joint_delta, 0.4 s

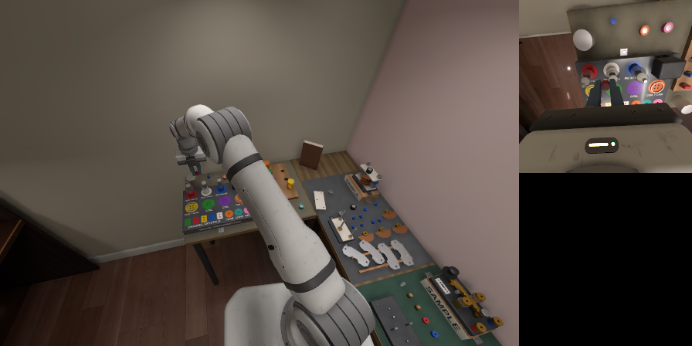R joints -30 54 68 0 58 23, 646 343 879, 0 0 -100, 12 -99 0, 15. Torso joints 496. Base. Camera 3 141 1528, 68 -8 -73, -11 -99 0

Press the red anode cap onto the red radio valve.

R458516469502515541486 B500500500
